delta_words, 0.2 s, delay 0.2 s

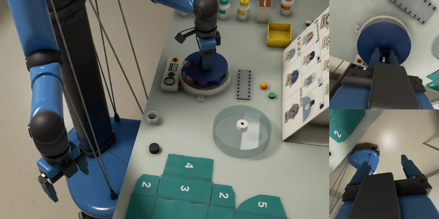R -297 969 624, 0 100 0, -66 0 -75, 94. L 84 1032 1127, 0 100 0, 14 0 -99, 27. Base. Camera 1113, -4 75 66, 100 5 0

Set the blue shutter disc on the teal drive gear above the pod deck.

R right 0 L left 1 down 4 open 14 B500500500
